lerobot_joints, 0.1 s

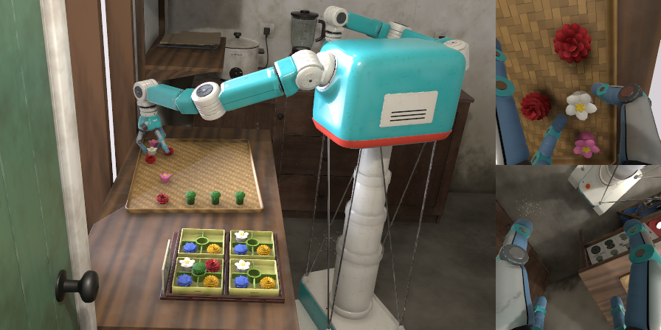R joints 91 19 -57 98 93 -105 7, 354 21 280, 0 0 -100, 0 100 0, 126, tips 0 -73 123, 72 0 123, 0 72 123, -72 0 123. L joints 22 63 -4 48 -119 92 85, 362 702 32, -8 -5 -100, -40 92 -1, 46, tips 0 29 123, 96 0 109, 0 -30 123, -93 0 111. Torso joints 472. Base. Camera -1352 978 792, 84 -32 -43, -33 -94 5
{"right_j1.pos": 90.6, "right_j2.pos": 19.3, "right_j3.pos": -57.5, "right_j4.pos": 98.2, "right_j5.pos": 92.6, "right_j6.pos": -105.1, "right_j7.pos": 6.7, "right_grip.pos": 100, "right_thumb_x.pos": 0.0, "right_thumb_y.pos": -72.6, "right_thumb_z.pos": 123.2, "right_index_x.pos": 72.4, "right_index_y.pos": 0.0, "right_index_z.pos": 123.3, "right_middle_x.pos": 0.0, "right_middle_y.pos": 72.4, "right_middle_z.pos": 123.3, "right_ring_x.pos": -72.4, "right_ring_y.pos": 0.0, "right_ring_z.pos": 123.3, "left_j1.pos": 22.3, "left_j2.pos": 63.4, "left_j3.pos": -3.6, "left_j4.pos": 48.4, "left_j5.pos": -119.4, "left_j6.pos": 92.5, "left_j7.pos": 84.6, "left_grip.pos": 36, "left_thumb_x.pos": 0.0, "left_thumb_y.pos": 29.4, "left_thumb_z.pos": 123.3, "left_index_x.pos": 96.1, "left_index_y.pos": 0.0, "left_index_z.pos": 108.6, "left_middle_x.pos": 0.0, "left_middle_y.pos": -29.6, "left_middle_z.pos": 123.1, "left_ring_x.pos": -93.3, "left_ring_y.pos": 0.0, "left_ring_z.pos": 111.1, "t1.pos": 471.6, "forward.pos": 0.0, "left.pos": 0.0, "turn_left.pos": 0.0}

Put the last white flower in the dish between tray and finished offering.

{"right_j1.pos": 90.6, "right_j2.pos": 19.3, "right_j3.pos": -57.5, "right_j4.pos": 98.2, "right_j5.pos": 92.6, "right_j6.pos": -105.1, "right_j7.pos": 6.8, "right_grip.pos": 100, "right_thumb_x.pos": 0.0, "right_thumb_y.pos": -72.5, "right_thumb_z.pos": 123.2, "right_index_x.pos": 72.3, "right_index_y.pos": 0.0, "right_index_z.pos": 123.3, "right_middle_x.pos": 0.0, "right_middle_y.pos": 72.3, "right_middle_z.pos": 123.3, "right_ring_x.pos": -72.3, "right_ring_y.pos": 0.0, "right_ring_z.pos": 123.3, "left_j1.pos": 22.2, "left_j2.pos": 62.8, "left_j3.pos": -3.9, "left_j4.pos": 47.8, "left_j5.pos": -119.7, "left_j6.pos": 91.5, "left_j7.pos": 84.5, "left_grip.pos": 36, "left_thumb_x.pos": 0.0, "left_thumb_y.pos": 29.5, "left_thumb_z.pos": 123.3, "left_index_x.pos": 96.6, "left_index_y.pos": 0.0, "left_index_z.pos": 108.9, "left_middle_x.pos": 0.0, "left_middle_y.pos": -29.9, "left_middle_z.pos": 123.1, "left_ring_x.pos": -95.8, "left_ring_y.pos": 0.0, "left_ring_z.pos": 108.5, "t1.pos": 471.6, "forward.pos": 0.2, "left.pos": 0.0, "turn_left.pos": 0.0}
